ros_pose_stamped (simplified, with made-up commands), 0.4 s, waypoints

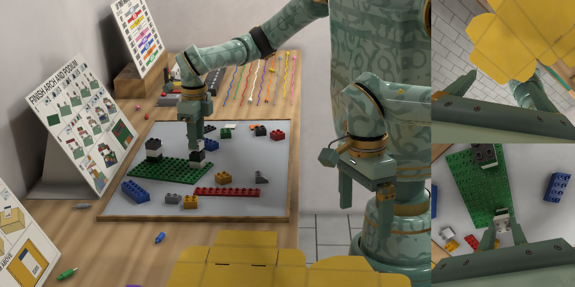R 393 -343 86, 2 0 -100, -71 -71 -1, 31. L 318 320 168, 0 0 -100, -1 -100 0, 110. Base. Camera 905 1207 736, -32 -87 -37, -93 36 -6
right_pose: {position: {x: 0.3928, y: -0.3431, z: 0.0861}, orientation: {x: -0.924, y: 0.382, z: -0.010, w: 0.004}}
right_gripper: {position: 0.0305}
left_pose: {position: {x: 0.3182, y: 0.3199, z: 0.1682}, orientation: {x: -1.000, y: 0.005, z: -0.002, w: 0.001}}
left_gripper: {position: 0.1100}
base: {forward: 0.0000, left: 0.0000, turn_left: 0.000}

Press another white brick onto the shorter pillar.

right_pose: {position: {x: 0.3923, y: -0.3424, z: 0.0791}, orientation: {x: -0.923, y: 0.384, z: -0.004, w: 0.001}}
right_gripper: {position: 0.0204}
left_pose: {position: {x: 0.3182, y: 0.3201, z: 0.1681}, orientation: {x: -1.000, y: 0.005, z: -0.002, w: 0.001}}
